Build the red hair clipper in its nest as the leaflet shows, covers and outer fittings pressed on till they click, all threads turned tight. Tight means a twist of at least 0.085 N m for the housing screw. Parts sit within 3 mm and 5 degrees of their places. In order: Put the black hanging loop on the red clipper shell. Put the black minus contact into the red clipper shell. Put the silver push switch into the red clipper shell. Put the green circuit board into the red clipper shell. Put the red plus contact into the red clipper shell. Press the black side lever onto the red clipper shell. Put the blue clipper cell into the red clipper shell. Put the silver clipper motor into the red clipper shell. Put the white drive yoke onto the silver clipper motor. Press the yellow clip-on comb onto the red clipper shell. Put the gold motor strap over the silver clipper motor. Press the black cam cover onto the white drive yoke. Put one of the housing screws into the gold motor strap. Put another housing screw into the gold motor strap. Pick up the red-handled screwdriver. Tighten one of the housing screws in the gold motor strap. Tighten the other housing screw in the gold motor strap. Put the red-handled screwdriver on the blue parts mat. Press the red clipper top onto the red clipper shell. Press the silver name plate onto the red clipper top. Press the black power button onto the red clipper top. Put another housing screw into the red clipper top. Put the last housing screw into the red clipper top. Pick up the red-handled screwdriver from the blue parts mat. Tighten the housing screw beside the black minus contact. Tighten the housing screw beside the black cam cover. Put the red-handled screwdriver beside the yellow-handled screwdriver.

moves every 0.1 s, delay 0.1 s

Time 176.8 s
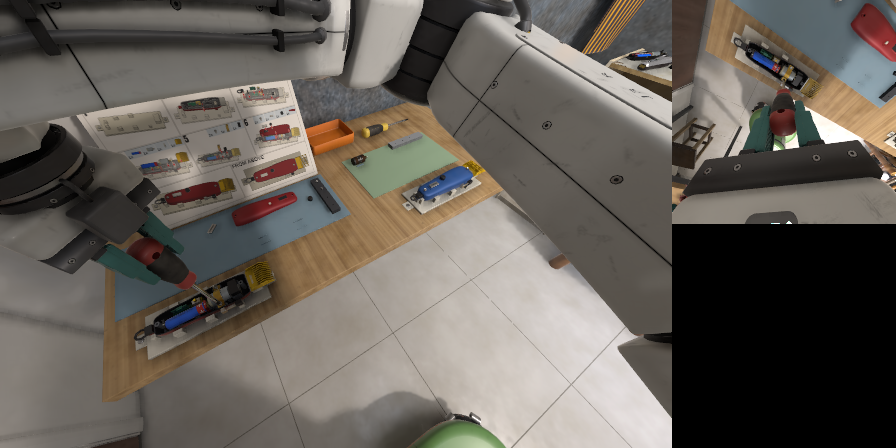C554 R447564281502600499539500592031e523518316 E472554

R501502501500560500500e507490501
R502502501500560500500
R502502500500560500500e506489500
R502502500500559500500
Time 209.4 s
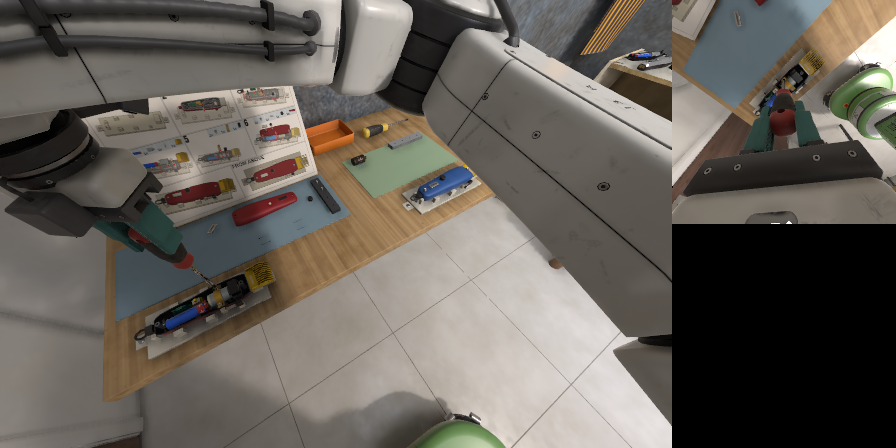C554 R443564288500600501598500482031e523520316 E472554

R499503501500560499500
R500503502500561499500e501490499
R500503501500561500500
R501503501500560500500
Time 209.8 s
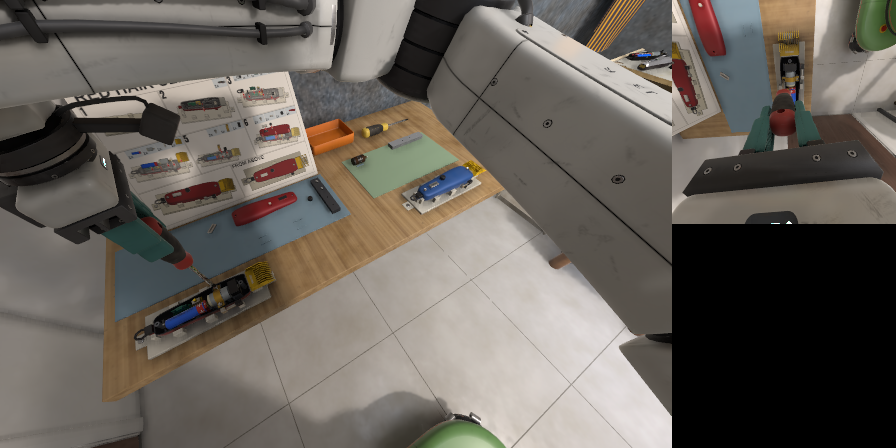C554 R443564288501600500539500408031e523515316 E472554

R501503501500560499500e501492499
R501503501500560499500
R501503501500560499500e503489499
R502503501500560499500
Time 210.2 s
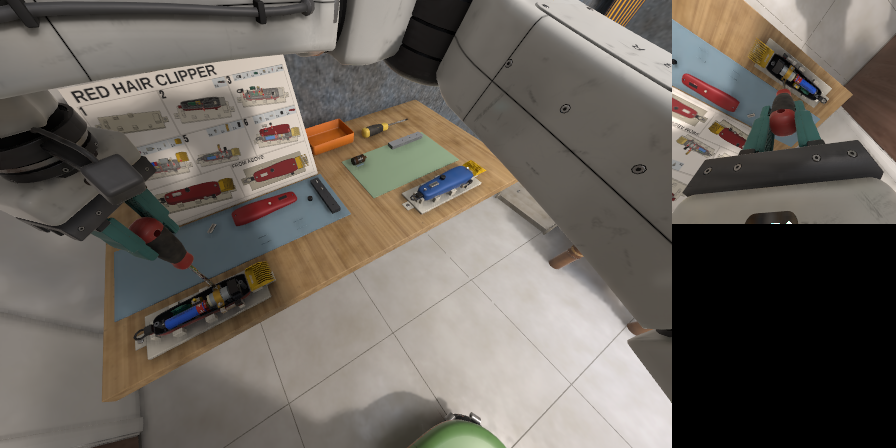C554 R443564288501600500465500406031e524512315 E472554

R502503501500560499500e503489499
R502503500500560499500
R502503500500560500500e503488498
R502503500500560500500
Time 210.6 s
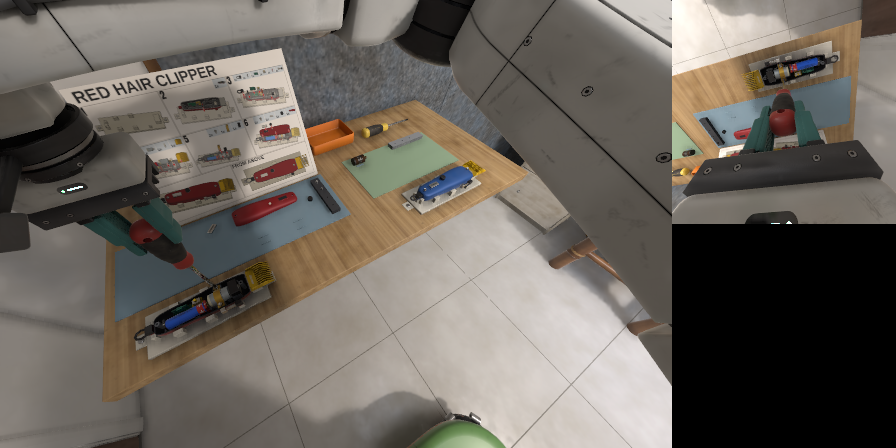C554 R443565289500600499406500466031e525508315 E472554

R502503500500556500500e503488498
R502503499500536500500
R501503500500515500500
hold
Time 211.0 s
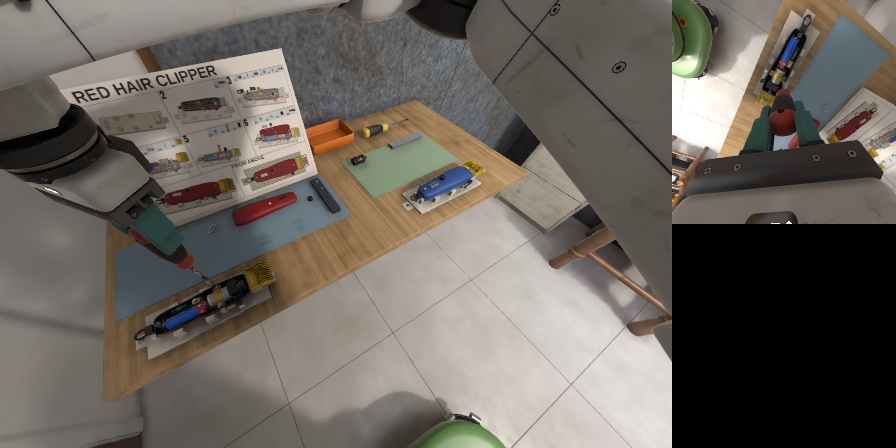C554 R443565289499600500408499539031e526503314 E472554

hold
R501499500500498500500
R501495500500493500500
R500494500500474500500
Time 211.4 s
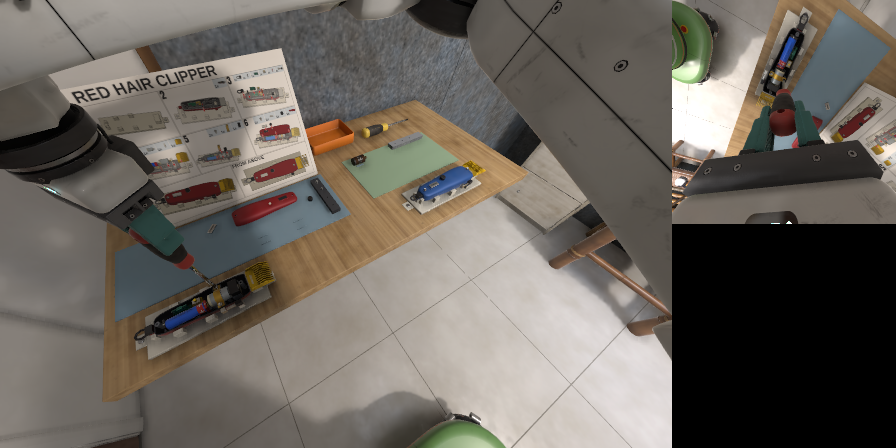C554 R444564289499600499408500539031e526503314 E472554

R499496500500454500500e497508501
R499499500500444499500e495511501
R499500499500442499500
R499500499500441500500e497512502
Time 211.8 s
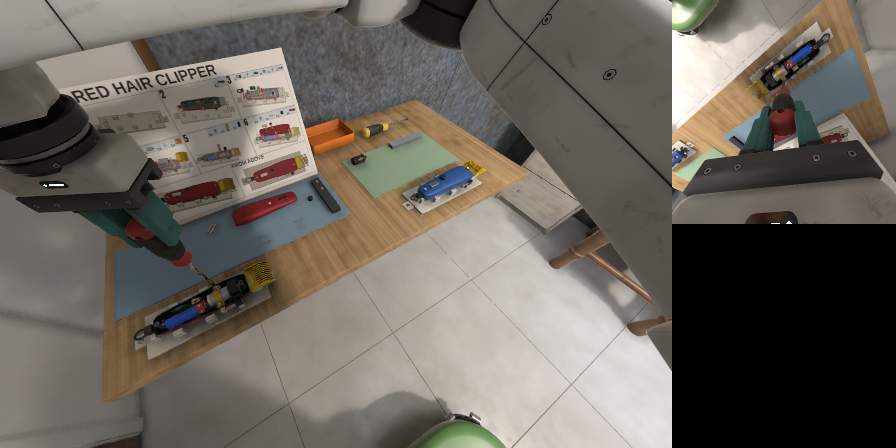C554 R443563289500600499402500482031e525506315 E472554

R499500499499441500500
R499499499500442500500e497510501
R500500499500442500500
R500499498500441500500e496509500
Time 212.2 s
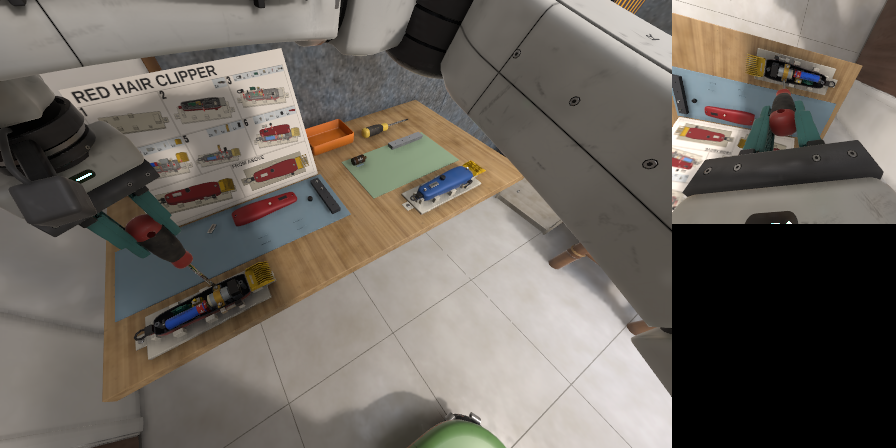C554 R443563289501600499449500414031e524511315 E472554

R500500499500441500500
R500500499500442500500e499509501
R501500499500442500500
R500500499500442500500e500508501
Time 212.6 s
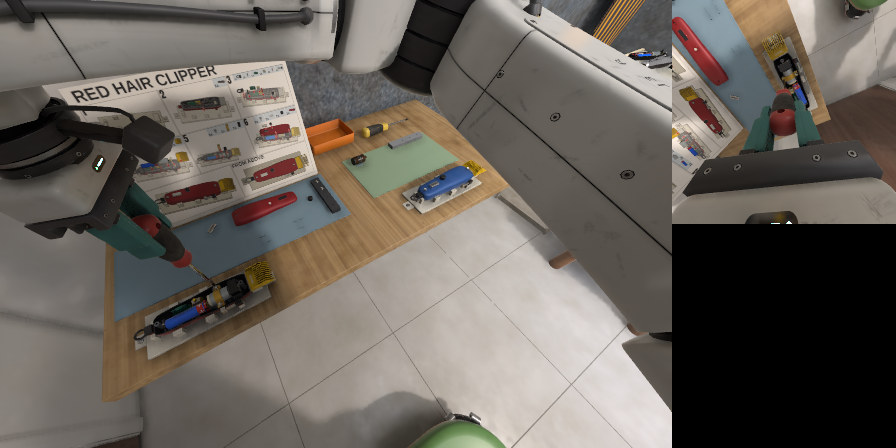C554 R443563288501600500533500405031e523516316 E472554

R501500499500441500500
R501500499500441500500e503492500
R501500499500442500500e504488500
R502499500500442500500
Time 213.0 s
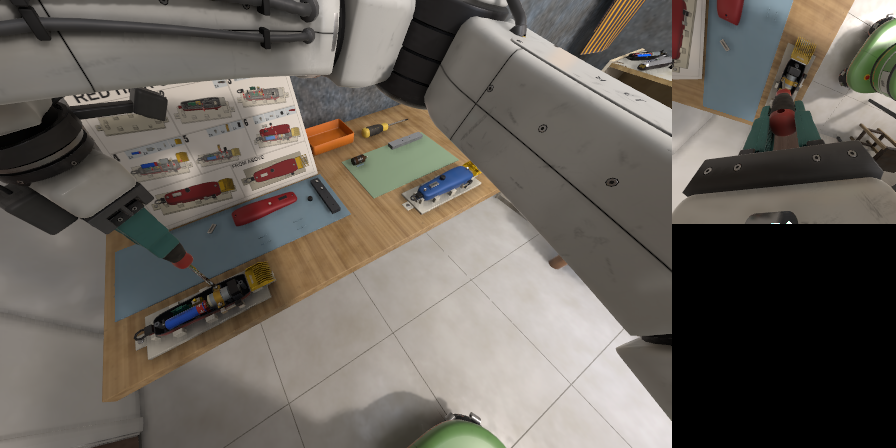C554 R443563288501600501593500464031e523517316 E472554

R501500500500441500500e502510502
R501499500500441500500
R501499500500442500500
R501500500500442500500
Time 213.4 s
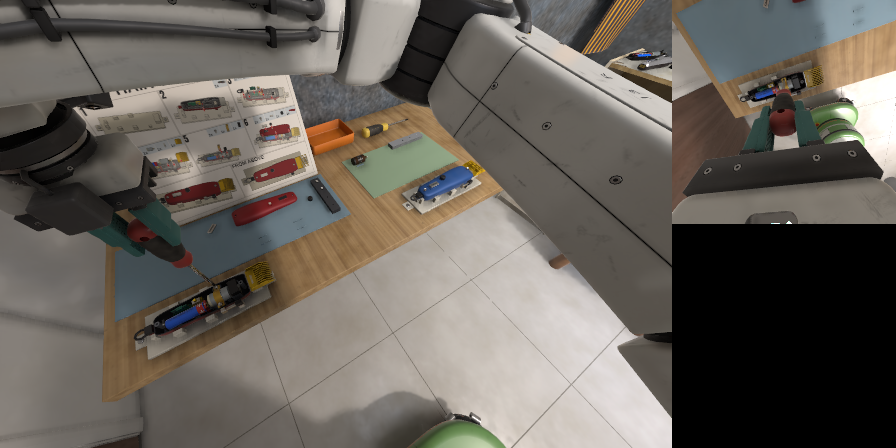C554 R444563288500600501588500547031e523519316 E472554

R501501501500445500500
R500503500500465500500
R500506500500491500500
R500505499500522500500
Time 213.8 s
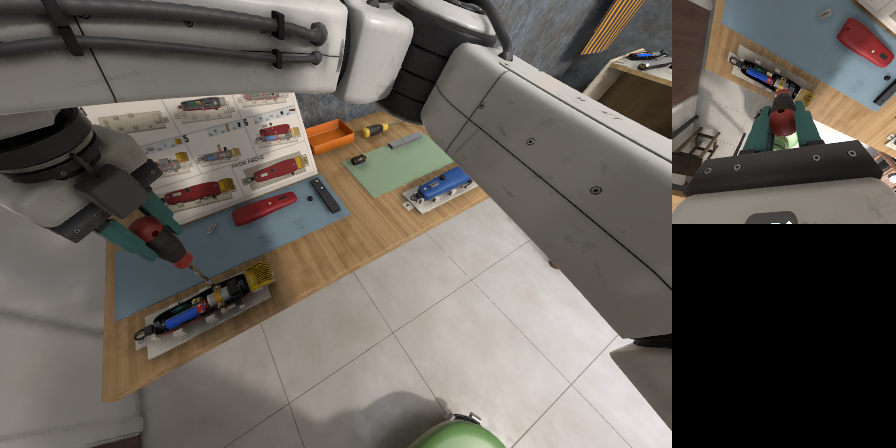C554 R444564288499600500535500594031e523524317 E472554

R500503499500546500500e500497500
R500503499500557500500
R500504500500560500500e501495500
R499504500500560500500e499493499
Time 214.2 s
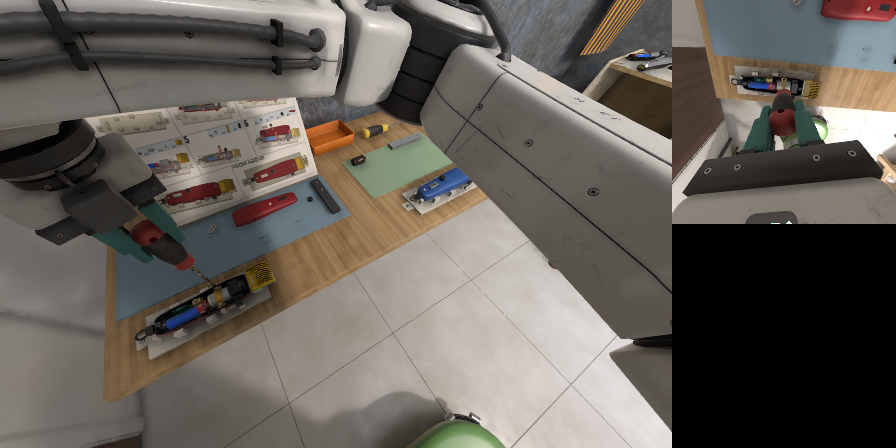C554 R444565288499600501578500563031e523524317 E472554

R499503500500560500500e499492499
R499503500500560500500
R499503500500560500500
R499503501500560499500e500492499
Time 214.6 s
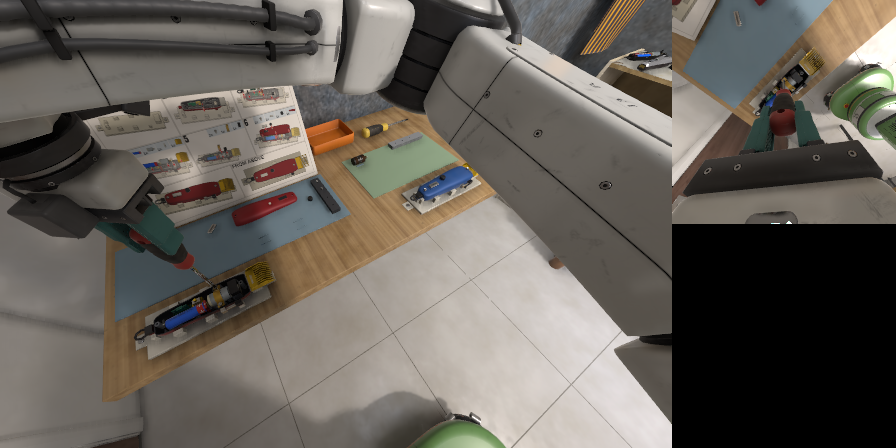C554 R443565288500600501598500481031e523520316 E472554

R500503501500560499500
R500503501500560500500
R500503501500560500500e500491499
R501503501500560499500
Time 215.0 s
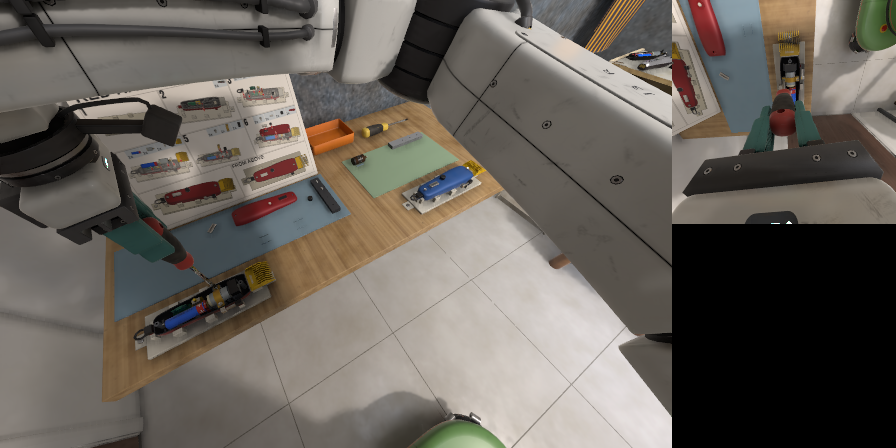C554 R443565288501600500549500413031e523517316 E472554

R501503501500560499500
R501503501500560499500e501492499
R501503501500561499500
R502503501500561499500e503489499
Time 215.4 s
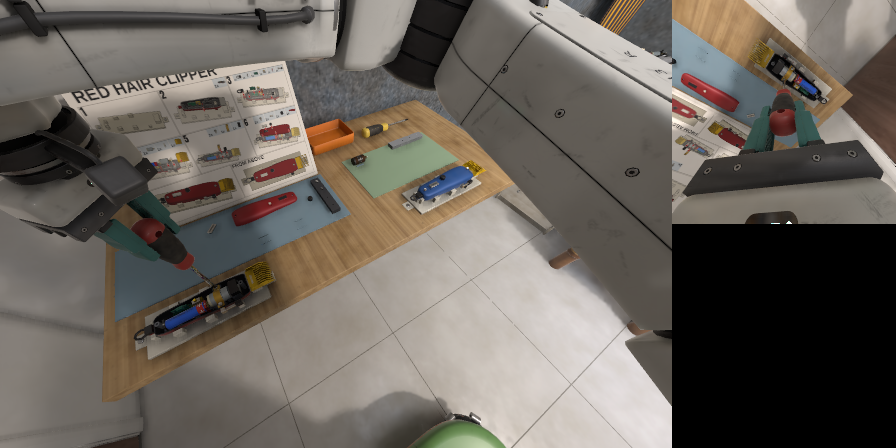C554 R443565289501600500455500411031e524512315 E472554

R502503501500560499500
R502503500500560499500e503489499
R502503500500560499500
R502503500500560500500e503488498
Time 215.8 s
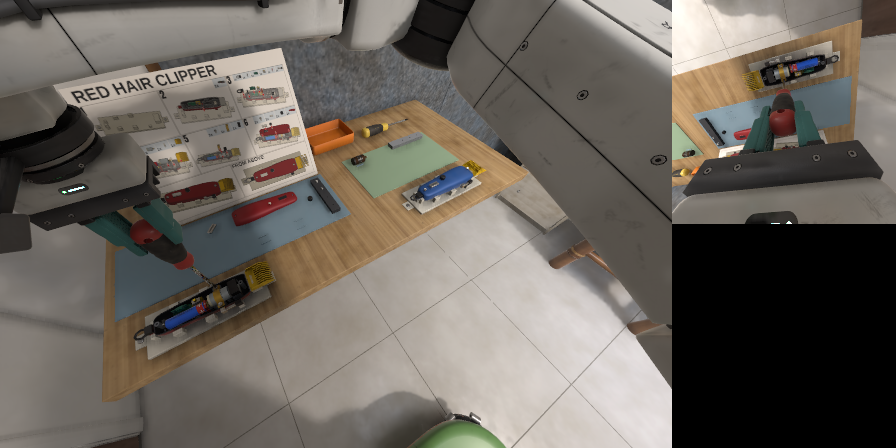C554 R443565289500600499406500466031e525509315 E472554

R502503500500556500500
R502503499500536500500
R501503499500514500500
hold
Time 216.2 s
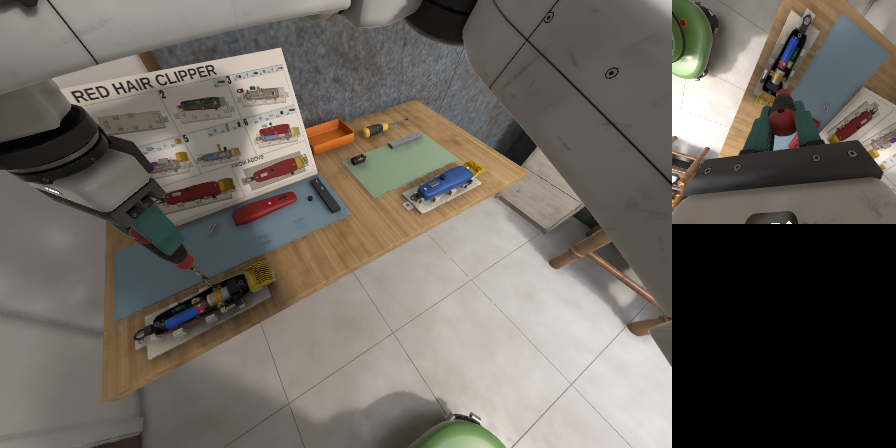C554 R443565289499600499407500537031e526504314 E472554

hold
R501499500499499499500
R501495500499493500500
R500495500500474500500e499501500
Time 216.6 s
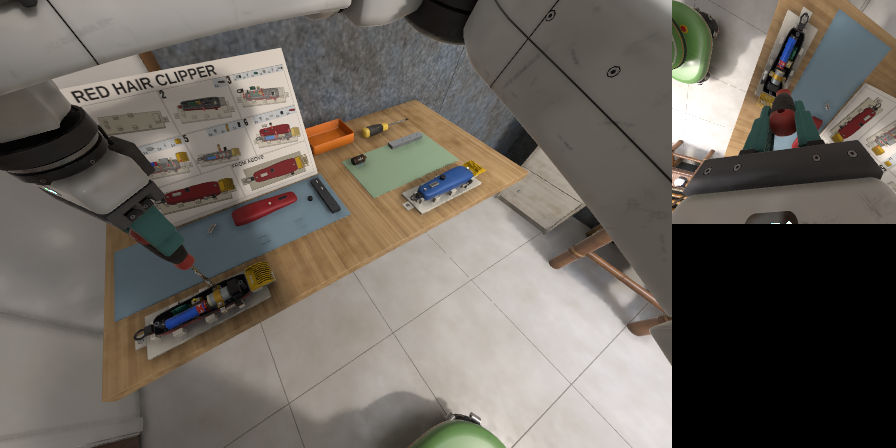C554 R443565289500600499408500539031e526504314 E472554

R499497500500454499500e495506500
R499499500500444499500
R499499500500442500500e497513502
R499500499500441500500
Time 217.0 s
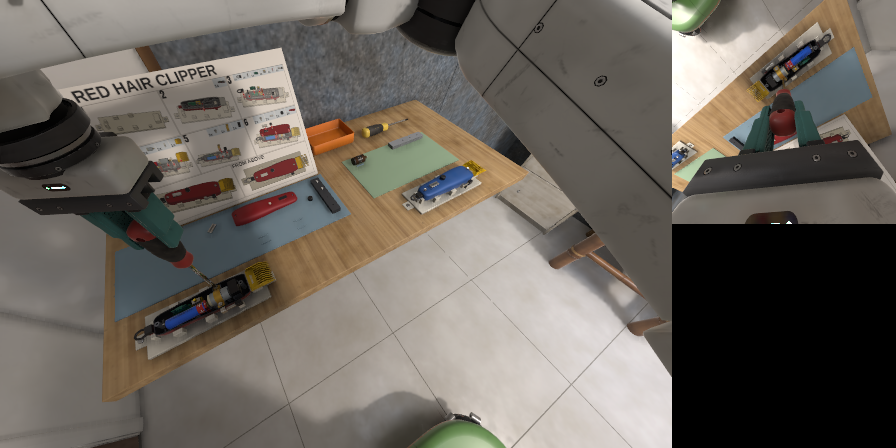C554 R443564289501600499402501482031e525507315 E472554

R499500499500441500500e496511501
R499500499499442500500
R500500499500442500500e498509501
R500500499500441500500
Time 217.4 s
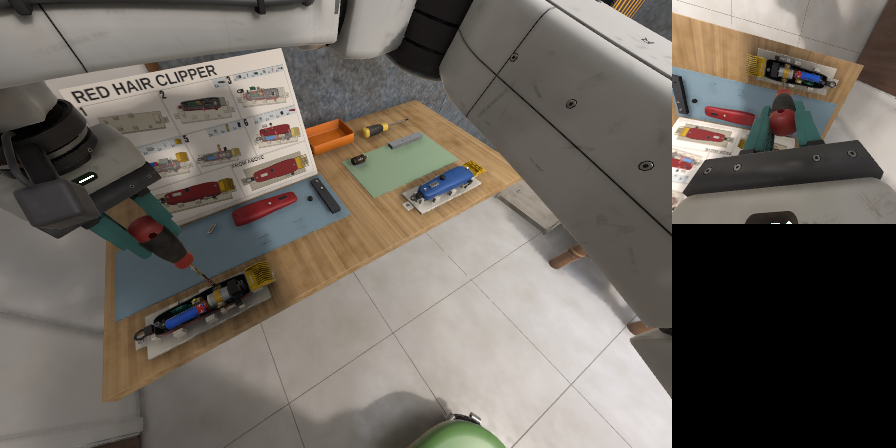C554 R443564289501600499459500409031e523513316 E472554

R500499498500441500500e497508500
R500500498500442500500
R500500499500442500500e500508501
R501499499500441500500
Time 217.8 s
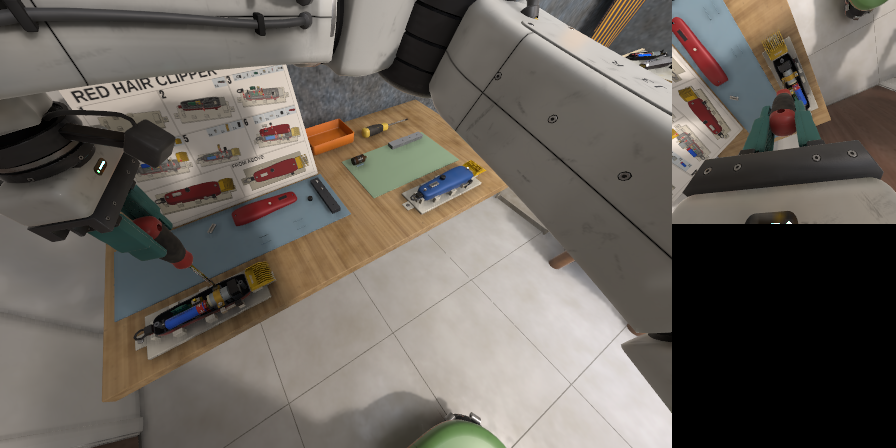C554 R443564288501600501543500409031e523517316 E472554

R501499499500441500500e501505501
R501500499500442500500e502494500
R501500500500442500500e503491500
R502500500500441500500
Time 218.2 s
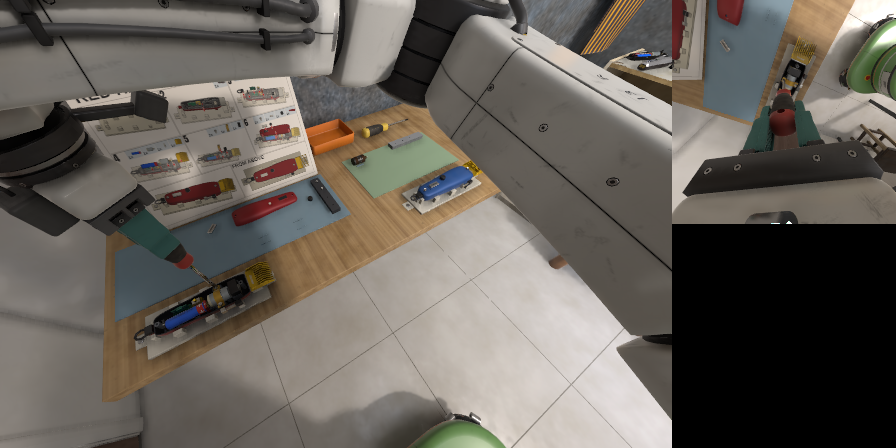C554 R443564288501600501593500463031e523517316 E472554

R501500500499441500500e503507502
R501499500500442500500
R501499500500442500500
R501500500500441500500
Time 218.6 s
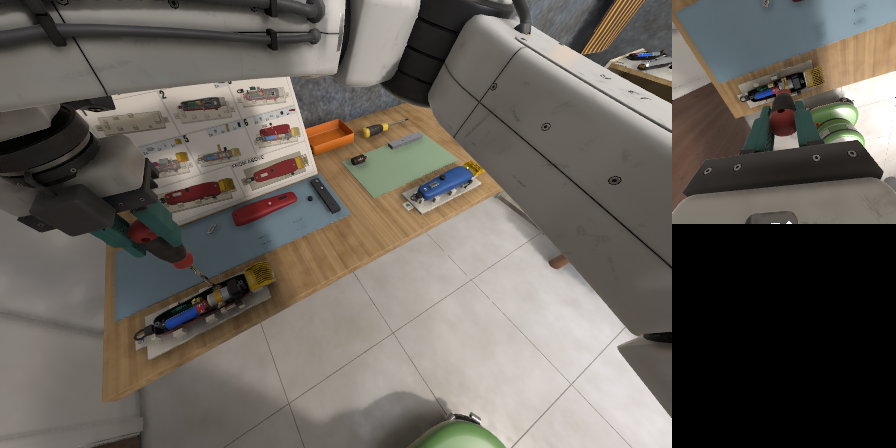C554 R444564288500600501588500547031e524519316 E472554

R501501501500445500500
R501503501500466500500
R500505500500491500500
R500505499500522500500
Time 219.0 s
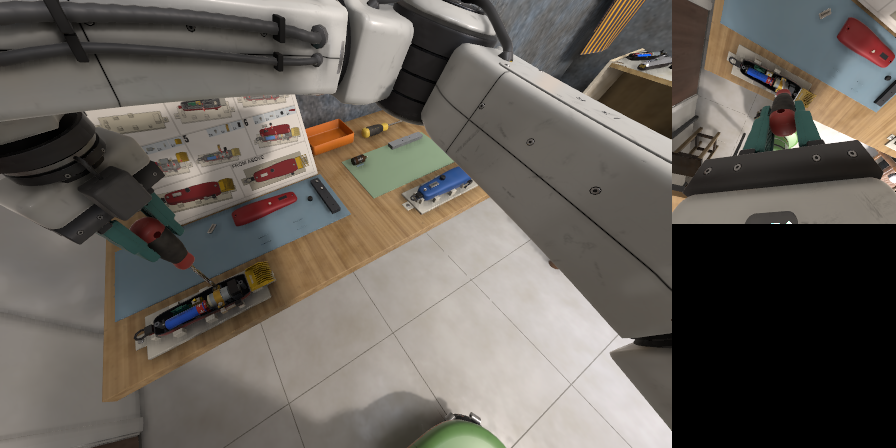C554 R444565288499600500535500594031e523524317 E472554

R500504499500546500500
R500504499500557500500e498496499
R499504499500560499500e499492499
R499504499500560499500e498494499
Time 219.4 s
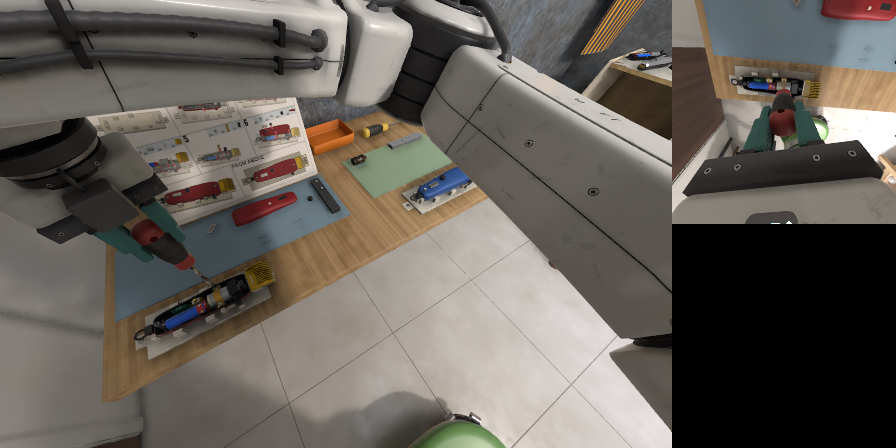C554 R444565288499600501578500563031e523523317 E472554

R499504499500560500500e498494499
R500504500500560500500e501495500
R499504501500560500500e499494499
R499504501500560499500e499495499
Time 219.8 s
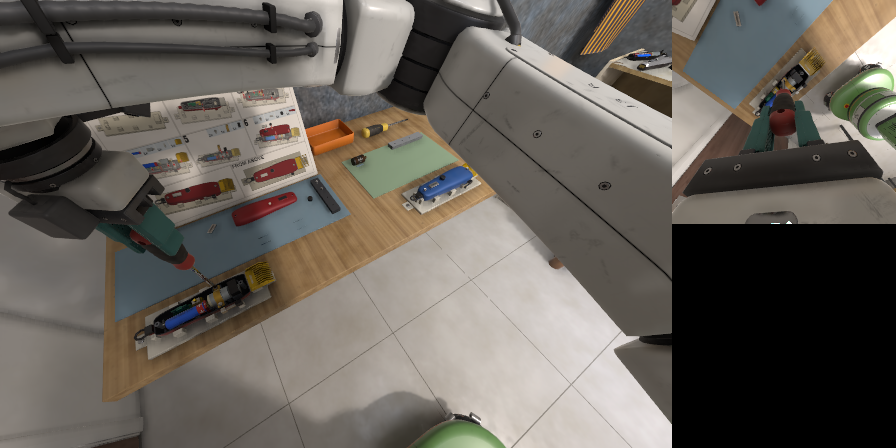C554 R443565288500600501598500481031e523520316 E472554

R500504501500560499500e499494499
R500504501500560500500e502493500
R500504501500561500500
R500504501500561499500
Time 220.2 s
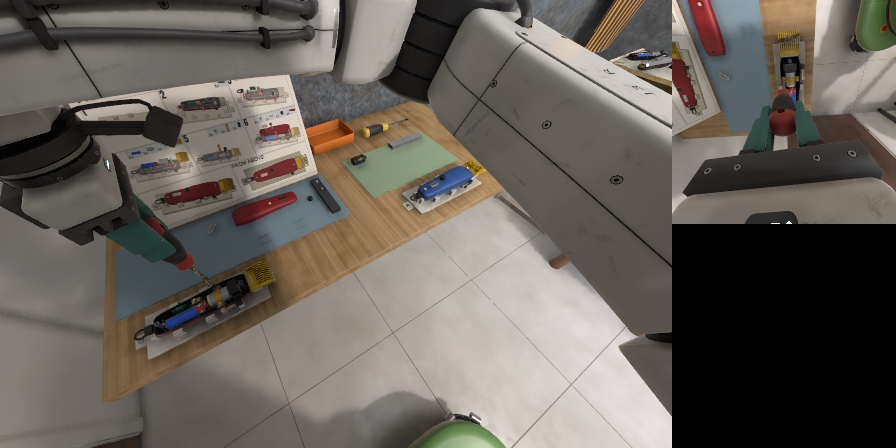C554 R443565288501600500549500413031e523517316 E472554

R501504501500560499500e500493499
R501504501500560499500e504491500
R502504501500560499500e504491500
R502504501500560499500e504492500
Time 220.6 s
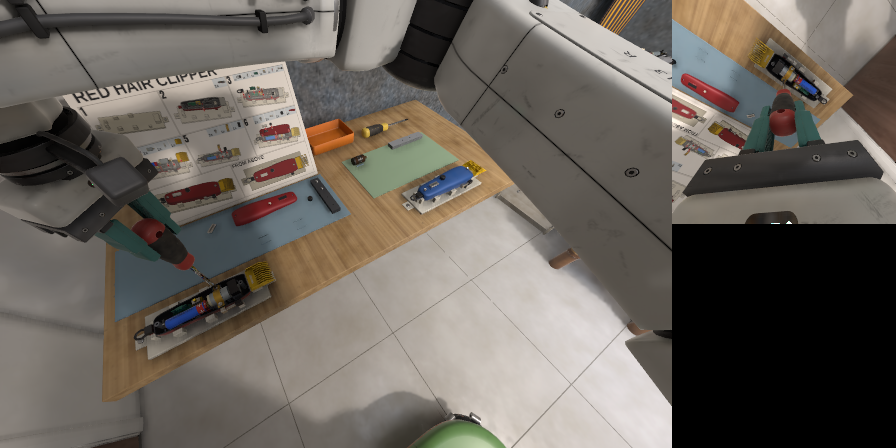C554 R443565289501600499465500406031e524514316 E472554

R502504500500560499500e502491499
R502504500500560499500e503490499
R502504500500560499500e503490499
R502504500500561499500e504490499
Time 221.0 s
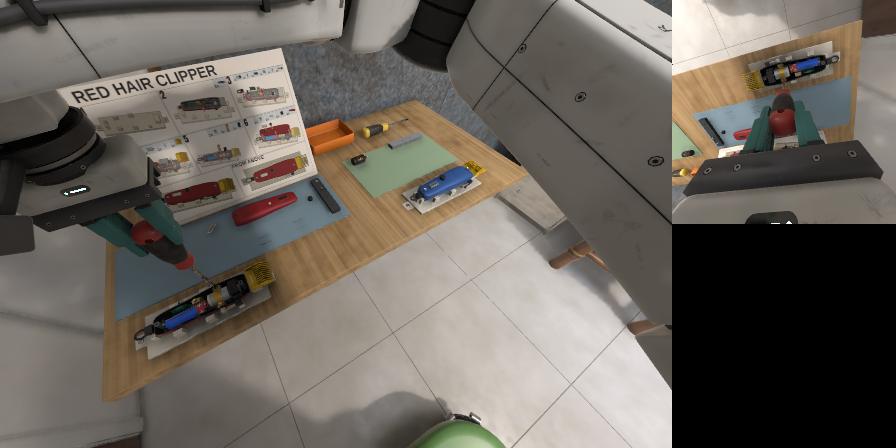C554 R443565289500600499406500466031e525509315 E472554

R502504500500557499500e502490498
R502504500500536500500e502494499
R501504500500514500500e501498500
hold
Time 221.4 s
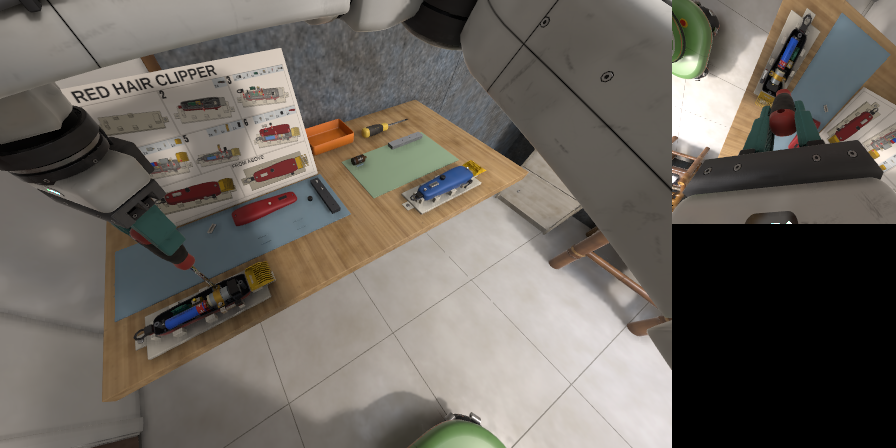C554 R443565289499600499407500537031e526505315 E472554

hold
R501500499500499500505
R501496500500493500500
R500495500500474499500
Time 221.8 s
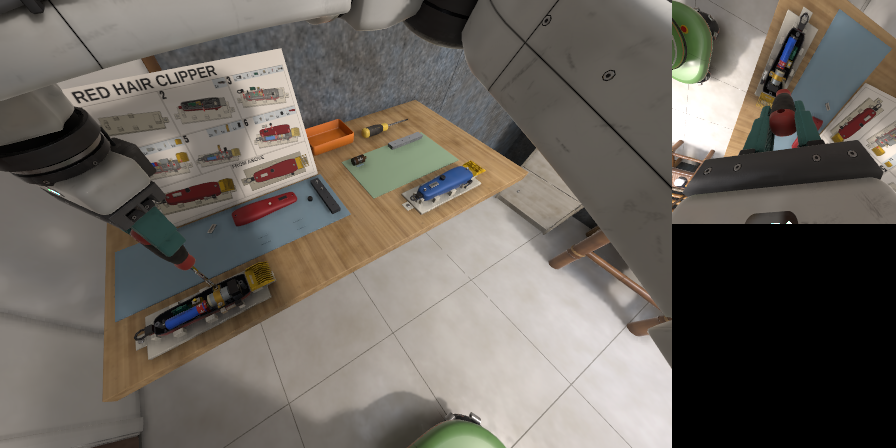C554 R444565289499600499408500539031e526505315 E472554

R499497500500454499500e496509501
R499500499500444500500
R499499500500442500500e496511501
R499500500500441500500
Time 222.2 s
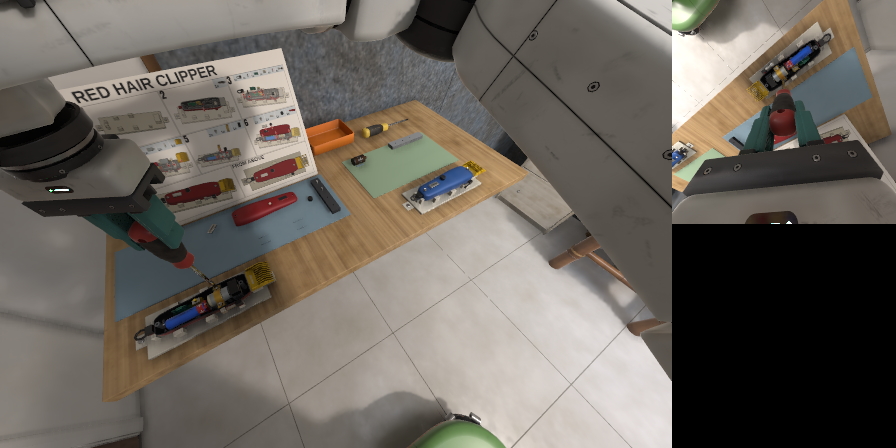C554 R443564289500600499402500482031e525508315 E472554

R499499499500441500500e497510501
R500500499500442500500
R499500499500442500500e496509500
R500500498500441500500
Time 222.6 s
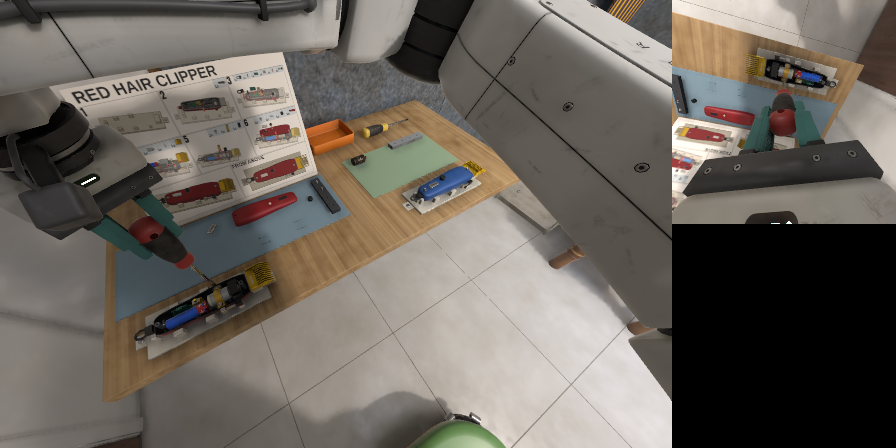C554 R443564289501600500449500414031e524513316 E472554

R500499498500441500500e497508500
R500500499500442500500
R500500499500442500500e497508500
R501500499500441500500
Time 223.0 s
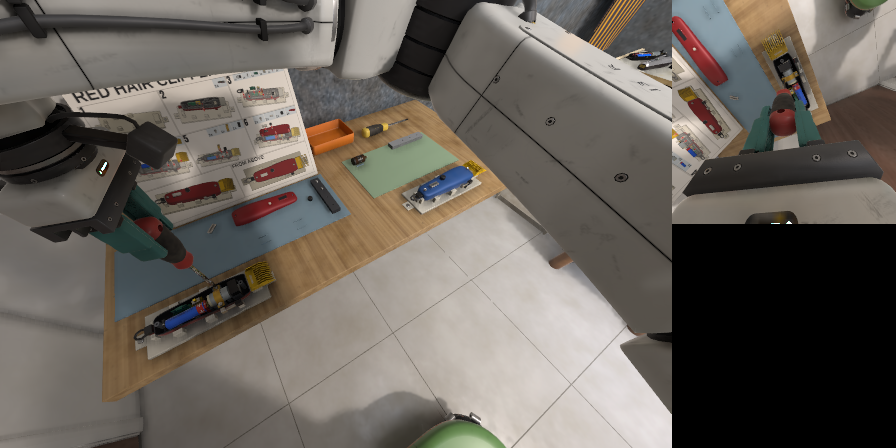C554 R443564288501600500533500405031e523517316 E472554

R502500499500441500500e500500500
R501500499500442500500e503490500
R501499500500442500500e502493500
R501500500500442500500
